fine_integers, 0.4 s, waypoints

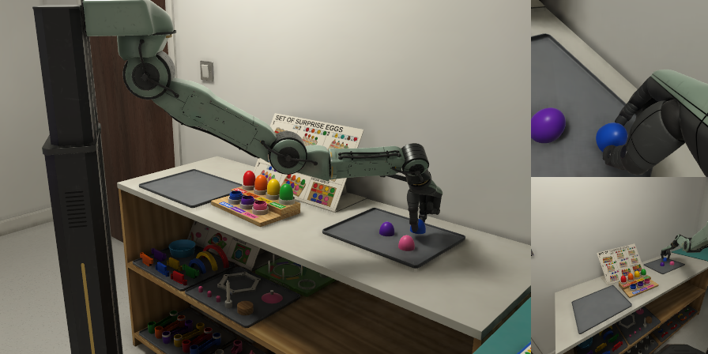R 841 -44 814, 0 0 -100, 77 63 0, 19, tips 19 28 149, 20 80 150, 8 52 83, -13 49 74. Camera 45 -1455 1468, 21 93 -31, 97 -23 -1
84068,-4395,81413,13453,28348,-6,1921,1900,2792,14865,2027,8030,15000,832,5218,8325,-1345,4864,7405

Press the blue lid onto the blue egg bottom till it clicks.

80948,-2452,84031,13451,28407,-5,445,2169,4597,14464,2302,6391,14538,835,5213,7743,-1346,4992,6964
